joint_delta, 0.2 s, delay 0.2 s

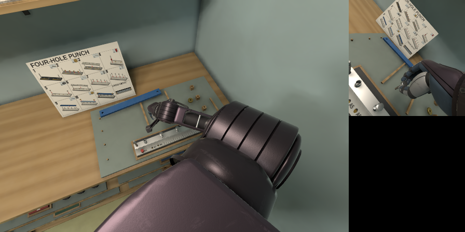R joints -13 36 -11 124 7 -72 43, 377 -244 158, 0 0 -100, 97 -24 0, 9, tips 13 28 104, 20 50 106, 6 49 105, -9 36 47, -18 35 43. Torso joints 858. Base. Head -48 60. Camera 94 -52 762, 33 -37 -87, -75 -67 0

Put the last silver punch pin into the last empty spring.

R527433387520430481460491t501509497i499495499m499495498r500500500l500500500 B500500500 E501500
